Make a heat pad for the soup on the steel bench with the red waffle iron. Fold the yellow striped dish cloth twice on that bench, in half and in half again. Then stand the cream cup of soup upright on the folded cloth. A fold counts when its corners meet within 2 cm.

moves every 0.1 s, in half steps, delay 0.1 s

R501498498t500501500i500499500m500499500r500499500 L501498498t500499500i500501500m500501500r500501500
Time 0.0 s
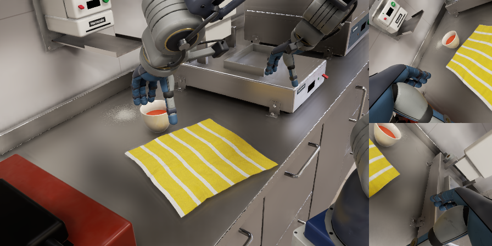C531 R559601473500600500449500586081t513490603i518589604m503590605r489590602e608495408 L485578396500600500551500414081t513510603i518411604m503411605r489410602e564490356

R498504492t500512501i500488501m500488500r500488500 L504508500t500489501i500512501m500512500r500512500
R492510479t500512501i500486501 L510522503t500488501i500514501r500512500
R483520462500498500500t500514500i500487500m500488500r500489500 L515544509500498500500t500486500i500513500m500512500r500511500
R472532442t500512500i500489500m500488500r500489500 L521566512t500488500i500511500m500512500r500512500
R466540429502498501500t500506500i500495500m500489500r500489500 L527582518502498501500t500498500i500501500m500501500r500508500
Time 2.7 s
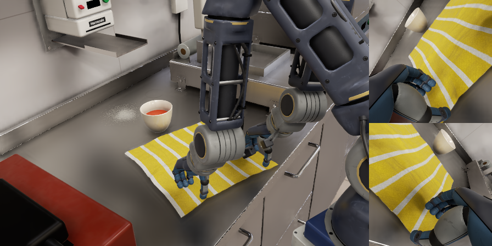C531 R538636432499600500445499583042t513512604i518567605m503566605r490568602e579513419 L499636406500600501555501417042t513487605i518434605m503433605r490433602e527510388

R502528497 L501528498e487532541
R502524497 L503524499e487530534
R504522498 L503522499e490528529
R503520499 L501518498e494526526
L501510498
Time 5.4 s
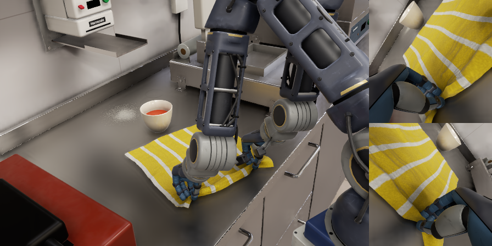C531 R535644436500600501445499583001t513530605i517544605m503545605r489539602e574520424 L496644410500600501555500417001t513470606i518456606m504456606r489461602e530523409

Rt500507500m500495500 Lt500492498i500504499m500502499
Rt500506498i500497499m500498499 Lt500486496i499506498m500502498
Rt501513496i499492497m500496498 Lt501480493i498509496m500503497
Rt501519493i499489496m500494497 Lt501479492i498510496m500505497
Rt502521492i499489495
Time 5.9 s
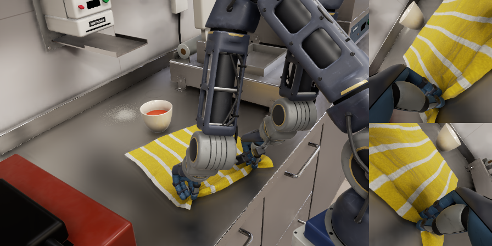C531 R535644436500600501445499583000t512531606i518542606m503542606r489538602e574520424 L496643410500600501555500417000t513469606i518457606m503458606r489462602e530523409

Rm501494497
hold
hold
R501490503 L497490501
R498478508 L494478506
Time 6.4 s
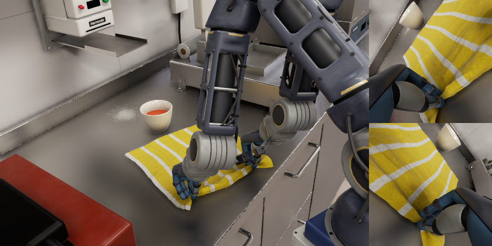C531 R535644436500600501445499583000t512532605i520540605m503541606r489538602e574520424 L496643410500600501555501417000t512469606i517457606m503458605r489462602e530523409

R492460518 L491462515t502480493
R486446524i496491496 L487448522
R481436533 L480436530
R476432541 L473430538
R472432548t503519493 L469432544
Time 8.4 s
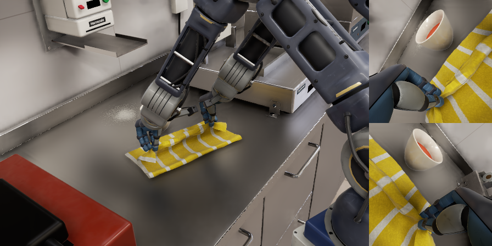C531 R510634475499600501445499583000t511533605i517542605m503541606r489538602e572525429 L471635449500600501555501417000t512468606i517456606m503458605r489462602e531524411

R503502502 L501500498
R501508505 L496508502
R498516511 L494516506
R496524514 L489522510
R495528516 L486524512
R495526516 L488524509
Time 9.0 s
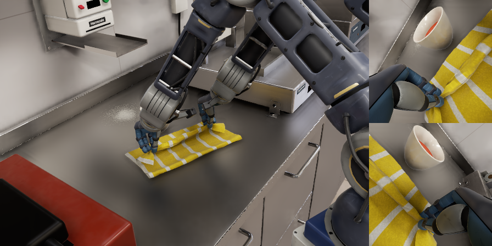C531 R509638477499600501444499583000t511533605i517542605m503541606r489538602e570528430 L470638451500600501555500417000t512468606i517456606m503458605r489462602e529527413

R496520514i500489496 L490520506t502481493
R499512509t502511496i500495498m501499498r499504501 L494510503t502488495i501506498m501500499r499495501
Rt501498498i500507500m500509499r499513501 Lt501501498i501495500m501491500r499487501
Rt501490499i499515500m500511499r500515501 Lt500510499i500488500m501485500r499481501
Rt501488499i500516499m500515500r500514500 Lt499512500i500485500m500486500r500486500
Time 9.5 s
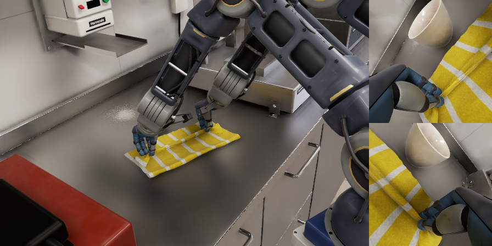C531 R507642480499600501444499583000t512532605i518543606m503544605r489543602e568533432 L468642453500600501555500417000t513467605i518455606m503455605r489457602e527532415

Rr501508499 L502500497i500490499m500492500r501492499
Rt500495500i500504500m500505500r501505499
Lt500501500r501499500
R503498499
R499498509506500501500 L503504499498500499500e490502494
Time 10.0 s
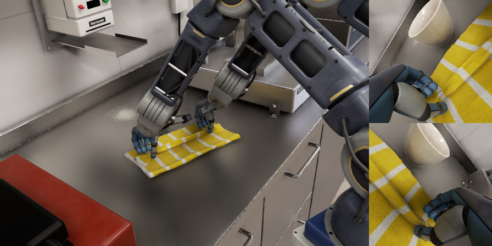C531 R507642480500600501445499583024t513521604i518558605m503558605r490558602e568533432 L467642453500600500555500417025t512479605i518442605m503442605r489442602e527532415

R495496520511500504500t500501500 L500508500496500495500i500501500e485506491
R490496529511500504500 L500506500e489506496
R488498537510500503500
R487498539
R488498540
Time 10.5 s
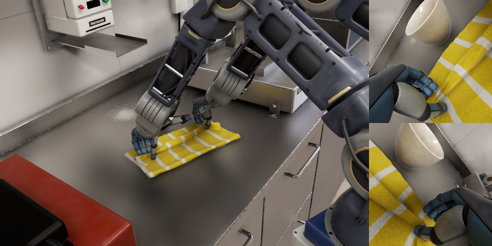C531 R505642487497600508445491583024t513521604i518558605m503558605r490558602e568535435 L467644453502600499555498417024t512479605i518443605m503442605r490442602e525532414

R490498533
R492498525 L503498499t501500499
R495504513 L503492499m500501500
R498510503 L500486500
R501508498 L495488504504500505500
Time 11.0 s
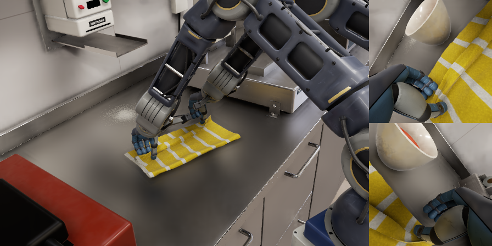C531 R502643495497600509445491583024t513521604i518558605m503558605r490558602e565540436 L467643453502600499555498417023t513478604i518443605m503442605r490442602e525532414

L488494509507500509500
L480498518507500509500
L469498526508500507500m500499500
Rt500499501 L467498529504500505500
L468498527
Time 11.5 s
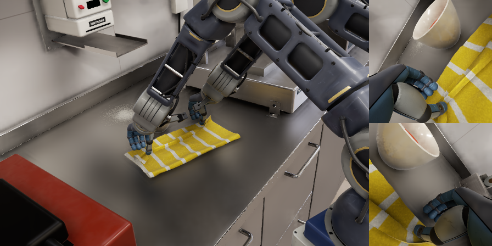C531 R502643495497600509445491583023t513522604i518558605m503558605r490558602e565541436 L462642457497600504555505417023t513479604i518443605m503443605r490442602e525534415

L472496523
L478498517
L488496509
Rt500498500
hold
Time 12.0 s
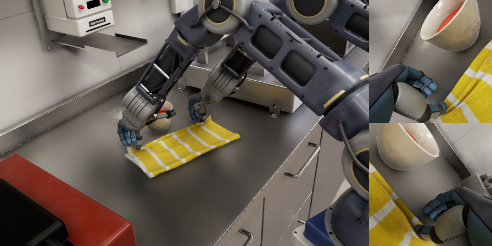C531 R502643495497600509445491583023t513522605i518558605m503558605r490558602e565541436 L455642463496600504555506417024t513479604i518443605m503442605r490442602e521538415

L503498499
hold
hold
R499490509498500499500 L492492509498502499500
R496476519496500500500 L483482518499506497500
R497452521492500498500 L482460515498510496500
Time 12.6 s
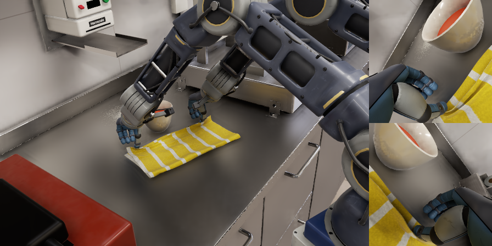C531 R501642496497600508445492583024t512521604i518558605m503558605r490558602e565541436 L454641465496600503554505416024t513479604i518443605m503442605r490442602e521539415

R502436520489500496500t500501500 L486440504496512495500
R507438511490498497500 L493440496495510497500
R508454502494498499500 L497456494495506497500
R505474499497498498500 L500476496
L502492497500502500500
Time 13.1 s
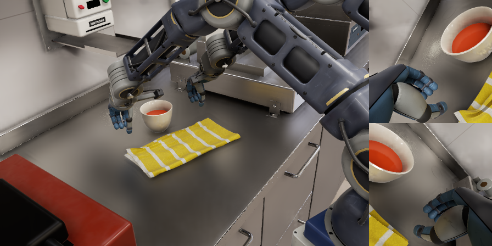C531 R502629500500600500444499583024t513521605i518558605m503558605r490558602e577536446 L451629465500600500547500412024t513479604i518443605m503442605r490442602e522536414

L501498498
R501498498
R504496498 L505500499t500501500i500499500
R513488498 L516506496500498500500t500497500i500502500m500501500
R527476502 L532512493502496501500t500502500i500499500m500499500
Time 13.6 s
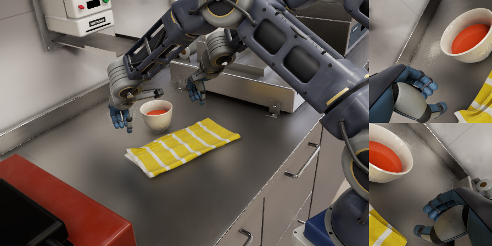C531 R503628499500600500444500583024t513521605i518558605m503558605r490558602e578536447 L452629465500600500547500412024t513479604i518443605m503442605r490442602e522535413

R546460501 L549520492505492503500t500497500i500501500m500501500
R563448500 L560526489505490503500t500502500i500499500m500499500
R579446496 L555528489t500497500i500502500m500501500
R587450491500498500500 L537526492500496500500t500493499i500504499m500502499
R593458488 L523526497t500490498i500506499m500503499
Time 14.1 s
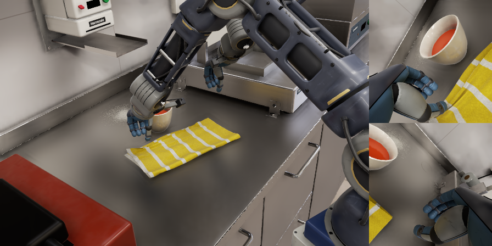C531 R518617499500600500444500583024t513521605i518558605m503558605r490558602e588523444 L464636463498600503552503415021t513477604i518444605m503442605r490442602e524530411

R597466485 L513526501t500503501i500498501m500500501
R598472484500498500500 L508526502502500501500i500496501m500499501
R596472483 L506522501t500501502i500503501m500504501r500505500
R596472483 L504512500i500505500m500505500
R598472484 Lt500495500i500506500m500506500r500505500
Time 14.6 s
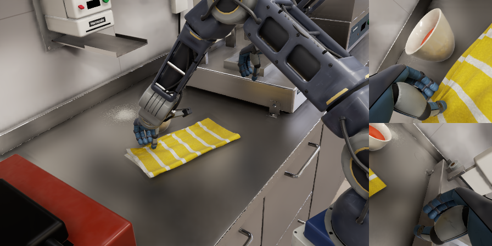C531 R544608496500600500442499582024t513521605i518558605m503558605r490558602e604508436 L467643464498600503553504415017t513475605i518446606m503446606r490445602e525534415

R598472484498498499500 Lt500494500i500506500m500506500r500505500
R596472483 Lt499494500i500506500m500506500r500505500
R592474482 Lt500495500i500506500m500506500r500506500
R582476483 Lt500494499i500507499m500506499r500506500
R564482489 Lt500494500i500507499m500506500r500506500
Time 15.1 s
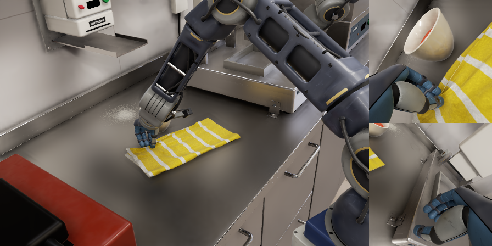C531 R570601491500600500442500581024t513521605i518558605m503558605r490558602e624499427 L467643464498600503553504415000t513468605i518455606m503455606r490453603e525534415

R544488493500500500500 Lt500494499i500506498m500506499r500506500
R521494496 Lt500492499m500506499r500506500
R506496497 Lt501491498m500503499
Lt502486496i499504499m500504498
Lt502481494i499506498m501507497
